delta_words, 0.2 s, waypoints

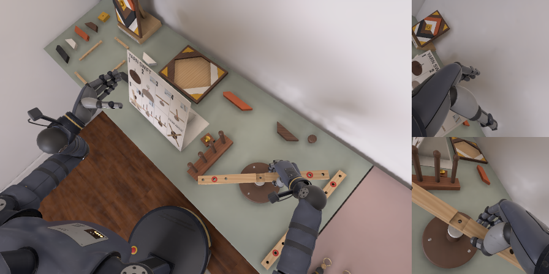R 102 891 173, -25 97 -1, -14 -3 99, 25, tips 16 26 124, 20 67 125, 4 66 125, -12 63 122, -28 63 109. L -351 523 369, 96 9 26, 26 -3 -96, 96, tips 15 12 123, 21 -106 124, 4 -106 125, -13 -107 122, -28 -104 102. Base. Camera 1014, -16 92 36, 99 17 0

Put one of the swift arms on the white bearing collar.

R left 1 down 4 tipaway 0 close 15t501542481i500475491m501488495r500493498l500500500 L right 0 tipaway 0 B500500500
